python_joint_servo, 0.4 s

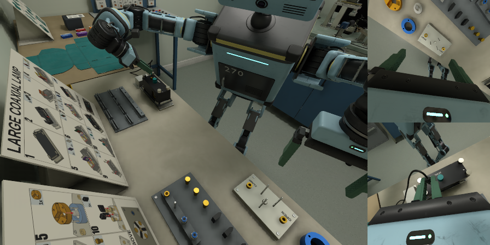R joints 140 68 -101 98 -40 109 76, 389 -339 972, -56 43 -71, 62 79 0, 13. L joints 145 32 -94 64 103 -106 32, 617 273 1049, 0 0 -100, 0 -100 0, 110. Torso joints 324. Base. Camera 912 133 1349, -63 -34 -70, -52 85 6
right.servo_j([2.437, 1.194, -1.765, 1.703, -0.693, 1.906, 1.329])
right.gripper.move(0.013)
left.servo_j([2.528, 0.566, -1.635, 1.110, 1.799, -1.847, 0.566])
left.gripper.move(0.110)
torso.move(0.324)
base.move(0.000, 0.000, 0.000)

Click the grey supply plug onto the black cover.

right.servo_j([2.431, 1.197, -1.767, 1.707, -0.699, 1.899, 1.325])
right.gripper.move(0.000)
